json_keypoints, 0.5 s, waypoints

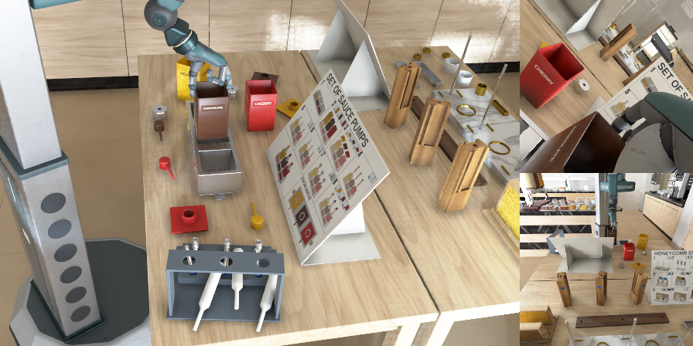R 330 -182 1004, -4 -10 -99, 89 -46 1, 52, tips 14 1 125, 15 92 126, 6 45 63. Base. Camera -341 -1156 1723, 51 58 -64, 78 -62 7
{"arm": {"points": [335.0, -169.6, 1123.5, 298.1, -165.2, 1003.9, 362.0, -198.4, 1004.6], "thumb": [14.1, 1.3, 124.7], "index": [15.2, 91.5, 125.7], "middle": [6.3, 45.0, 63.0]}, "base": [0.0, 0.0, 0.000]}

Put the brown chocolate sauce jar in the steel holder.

{"arm": {"points": [336.6, -169.6, 1073.4, 306.6, -168.8, 953.8, 357.3, -194.9, 954.4], "thumb": [15.4, 34.2, 121.8], "index": [17.9, 58.6, 123.1], "middle": [6.3, 45.0, 63.7]}, "base": [0.1, 0.0, 0.000]}
